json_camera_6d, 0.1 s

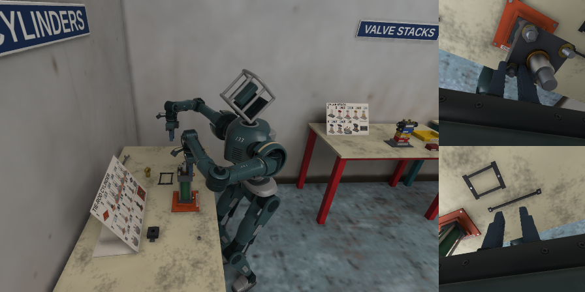R -298 -50 1547, -6 87 48, 5 -48 87, 25. L -152 135 1277, -5 88 48, -29 -47 83, 19. Base. Camera 967, 5 -87 -48
{"right": {"position": [-0.298, -0.050, 1.547], "rotation": [-0.997, -0.079, 0.015, 0.052, -0.482, 0.875], "gripper": 0.025}, "left": {"position": [-0.152, 0.135, 1.277], "rotation": [-0.957, 0.094, -0.274, -0.285, -0.474, 0.833], "gripper": 0.019}, "base": [0.000, 0.000, 0.000]}

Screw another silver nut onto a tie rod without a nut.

{"right": {"position": [-0.298, -0.050, 1.547], "rotation": [-0.997, -0.079, 0.015, 0.052, -0.482, 0.875], "gripper": 0.025}, "left": {"position": [-0.151, 0.135, 1.277], "rotation": [-0.957, 0.094, -0.274, -0.285, -0.474, 0.833], "gripper": 0.029}, "base": [0.000, 0.000, 0.000]}
